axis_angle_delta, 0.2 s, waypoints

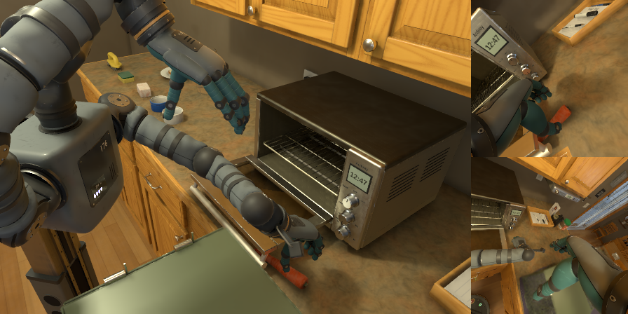R 376 -72 1386, 0 0 -100, 100 0 0, 96, tips 15 -12 123, 21 106 124, 4 106 125, -13 107 122, -28 104 102. L 564 2 998, 5 0 -100, -78 -63 -4, 61, tips 15 -9 124, 21 -84 126, 4 -85 125, -12 -85 122, -26 -84 111. Camera 513 -531 1633, -15 81 -56, 98 19 0

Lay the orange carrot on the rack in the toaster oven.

right position: 0.0 0.0 0.0
left position: 0.0 0.2 -0.7; rotation: -0.95 0.03 -0.30 0.4; gripper: 6.0; thumb: 0.0 0.0 0.0; middle: 0.0 0.0 0.0; ring: 0.0 0.0 0.0; little: -0.1 -0.4 -0.2
